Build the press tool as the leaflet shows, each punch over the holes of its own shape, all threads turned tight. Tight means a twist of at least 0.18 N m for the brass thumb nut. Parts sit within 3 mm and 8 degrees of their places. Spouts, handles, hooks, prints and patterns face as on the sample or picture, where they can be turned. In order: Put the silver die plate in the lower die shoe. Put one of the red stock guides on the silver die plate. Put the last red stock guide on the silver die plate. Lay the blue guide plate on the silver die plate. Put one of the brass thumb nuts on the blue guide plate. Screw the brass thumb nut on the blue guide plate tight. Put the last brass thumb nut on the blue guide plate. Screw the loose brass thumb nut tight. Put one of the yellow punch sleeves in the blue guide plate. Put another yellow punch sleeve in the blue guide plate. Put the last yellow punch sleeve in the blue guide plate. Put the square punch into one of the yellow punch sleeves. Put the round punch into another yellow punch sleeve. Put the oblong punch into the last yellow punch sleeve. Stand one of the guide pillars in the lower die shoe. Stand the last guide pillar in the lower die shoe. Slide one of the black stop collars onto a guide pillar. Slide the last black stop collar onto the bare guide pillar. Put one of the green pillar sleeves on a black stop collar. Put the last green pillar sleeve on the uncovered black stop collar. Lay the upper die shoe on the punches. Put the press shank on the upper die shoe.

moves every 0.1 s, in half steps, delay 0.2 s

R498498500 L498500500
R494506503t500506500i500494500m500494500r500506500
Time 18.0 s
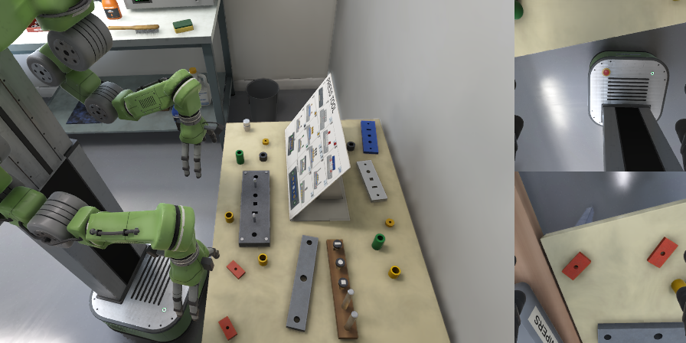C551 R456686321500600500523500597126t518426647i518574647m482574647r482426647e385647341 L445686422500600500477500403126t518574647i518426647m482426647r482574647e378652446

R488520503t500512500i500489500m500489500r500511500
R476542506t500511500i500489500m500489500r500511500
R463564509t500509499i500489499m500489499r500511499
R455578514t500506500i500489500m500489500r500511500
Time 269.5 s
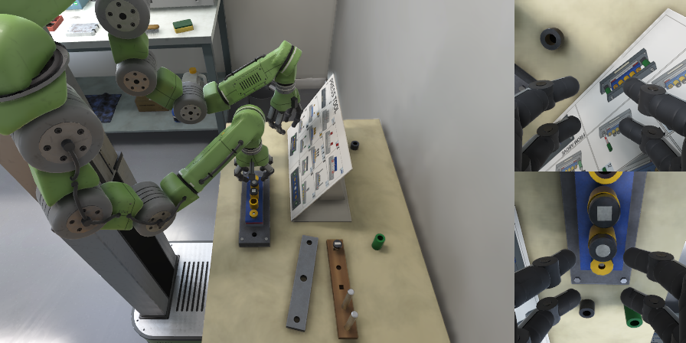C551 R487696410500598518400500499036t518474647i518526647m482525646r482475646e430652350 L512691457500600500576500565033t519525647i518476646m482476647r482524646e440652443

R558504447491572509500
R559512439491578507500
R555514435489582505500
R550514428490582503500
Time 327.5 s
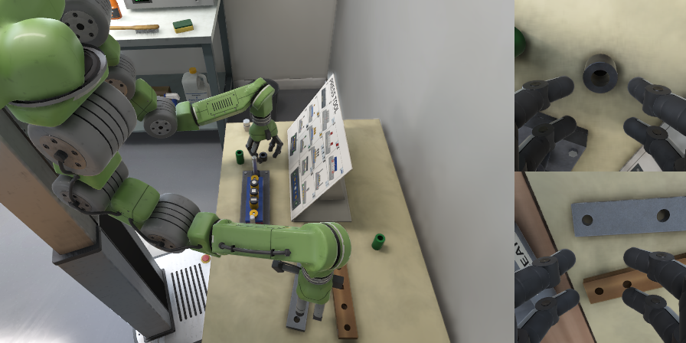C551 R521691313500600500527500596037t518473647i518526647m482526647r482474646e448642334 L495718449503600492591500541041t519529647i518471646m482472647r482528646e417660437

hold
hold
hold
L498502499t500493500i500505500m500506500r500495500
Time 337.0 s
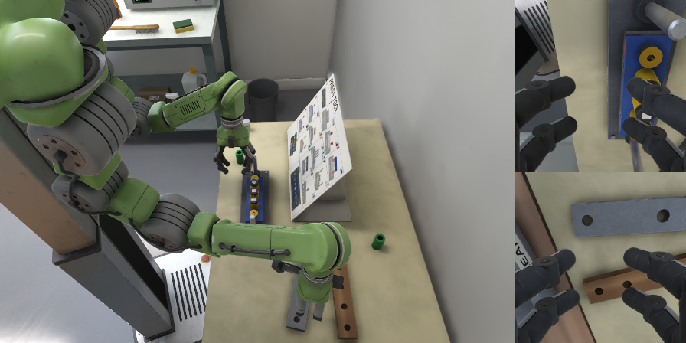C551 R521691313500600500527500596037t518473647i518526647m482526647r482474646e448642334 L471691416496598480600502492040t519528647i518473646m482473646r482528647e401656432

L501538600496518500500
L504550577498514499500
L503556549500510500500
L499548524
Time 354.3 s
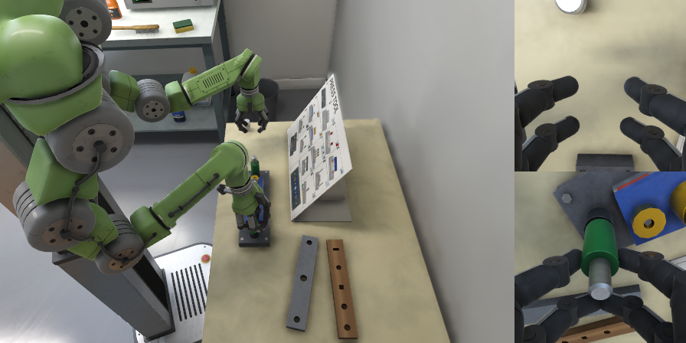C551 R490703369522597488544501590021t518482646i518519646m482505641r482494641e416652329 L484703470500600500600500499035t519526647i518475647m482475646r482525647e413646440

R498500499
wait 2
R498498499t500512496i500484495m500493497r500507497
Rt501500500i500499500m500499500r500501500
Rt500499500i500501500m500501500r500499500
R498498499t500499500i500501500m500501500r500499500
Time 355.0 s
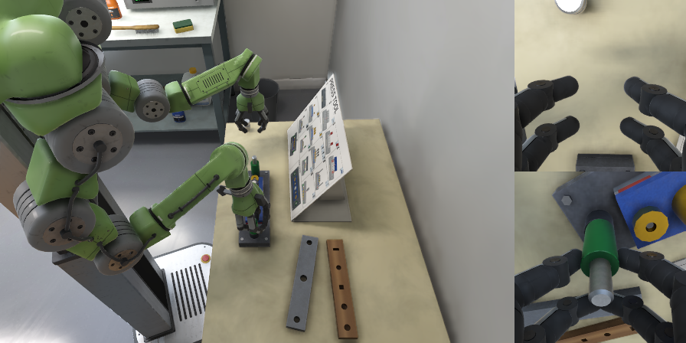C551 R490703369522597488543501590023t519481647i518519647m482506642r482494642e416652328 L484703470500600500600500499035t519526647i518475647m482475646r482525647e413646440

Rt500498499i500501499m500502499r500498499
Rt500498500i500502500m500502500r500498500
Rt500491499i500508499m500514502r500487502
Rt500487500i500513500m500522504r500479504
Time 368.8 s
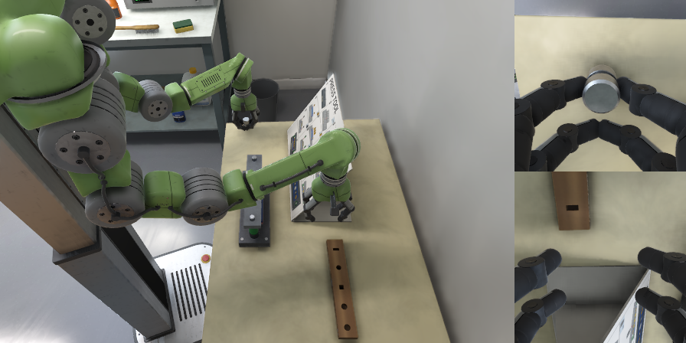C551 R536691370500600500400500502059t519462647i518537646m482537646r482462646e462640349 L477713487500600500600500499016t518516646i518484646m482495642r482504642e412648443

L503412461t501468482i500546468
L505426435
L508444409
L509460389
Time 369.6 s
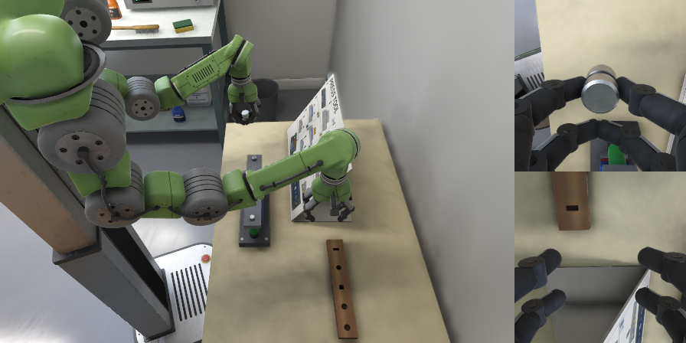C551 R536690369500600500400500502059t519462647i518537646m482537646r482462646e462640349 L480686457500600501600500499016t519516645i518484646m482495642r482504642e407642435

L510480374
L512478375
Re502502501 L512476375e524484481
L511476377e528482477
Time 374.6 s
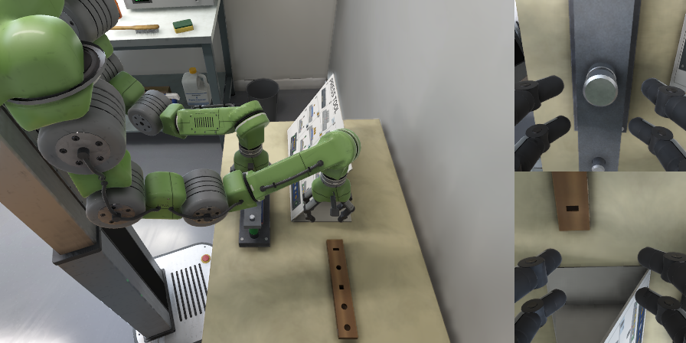C551 R536690369500600500400500502059t519462647i518537646m482537646r482462646e463641349 L486689394497600500600503499064t518542647i518461647m482464647r482536647e419643423

L587462533
L602472538
L602478538
L588482535
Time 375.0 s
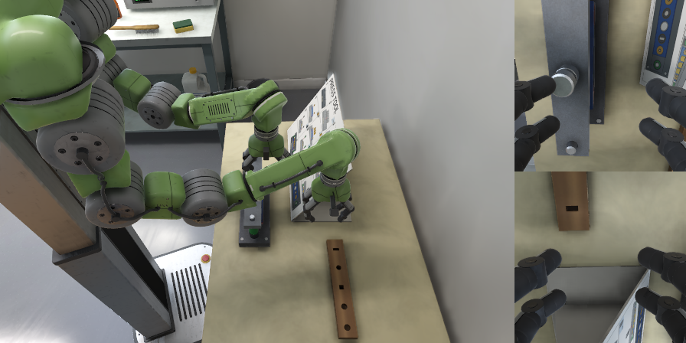C551 R536690369500600500400500502059t519462647i518537646m482537646r482462646e463641349 L502679400496600500600504499070t518543647i518457647m482458647r482542647e435634422

R496498500 L561486526
L535490514
L514494508
L503498504
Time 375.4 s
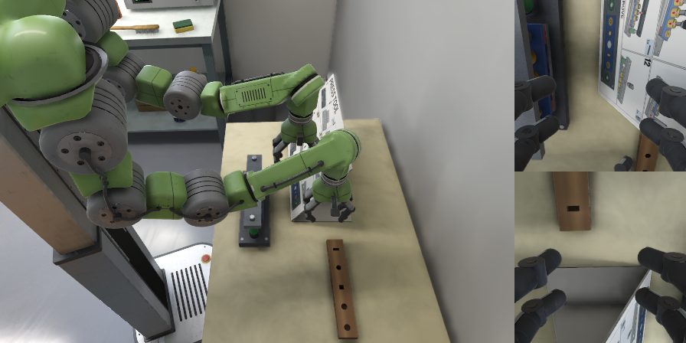C551 R536691369500600500400500502059t519462647i518537646m482537646r482462646e462641349 L518676406496600500600504499070t518543647i518457647m482458647r482542647e446629422

hold
hold
hold
hold
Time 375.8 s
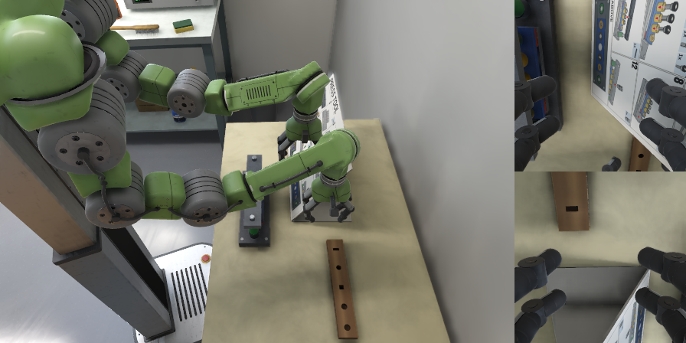C551 R536690369500600500400500502059t519462647i518537646m482537646r482462646e462641349 L521675407497600500600503499070t518543647i518457647m482458647r482542647e448628422

hold
hold
hold
hold
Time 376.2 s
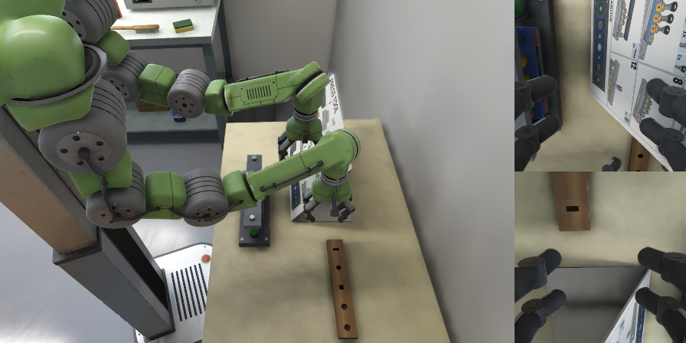C551 R536691369500600500400500502059t519462647i518537646m482537646r482462646e462641349 L521675407497600500600503499070t518543647i518457647m482458647r482542647e448628422

hold
hold
hold
hold
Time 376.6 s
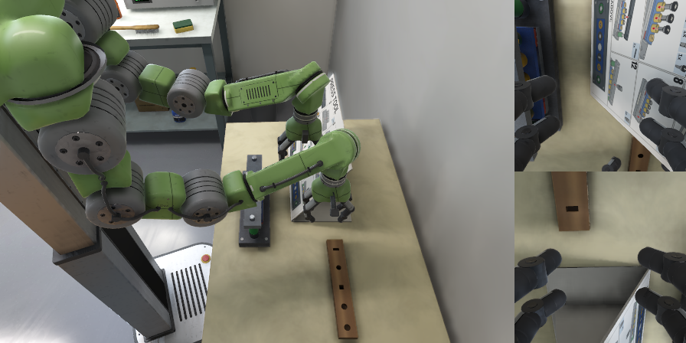C551 R536691369500600500400500502059t519462647i518537646m482537646r482462646e462641349 L521675407497600500600503499070t518543647i518457647m482458647r482542647e448628422

hold
hold
hold
hold
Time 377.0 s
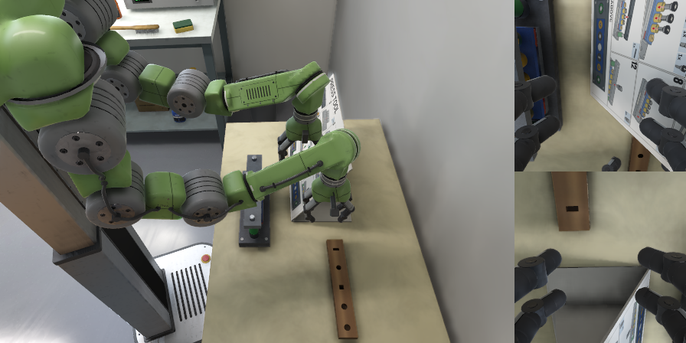C551 R536691369500600500400500502059t519462647i518537646m482537646r482462646e462641349 L521675407497600500600503499070t518543647i518457647m482458647r482542647e448628422

done
